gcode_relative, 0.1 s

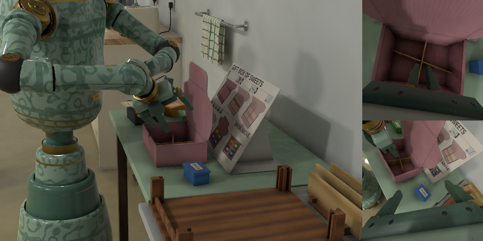R 488 -225 990, 28 71 -65, 87 10 49, 109. L 400 -1 872, 41 20 -89, 45 -89 0, 18. Base. Camera 897 -1561 1412, -26 92 -30, 96 28 1

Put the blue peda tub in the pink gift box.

T1 G91 G1 X3.5 Y-0.1 Z-5.1 A-0.3 B1.9 C-3.5 S109.2
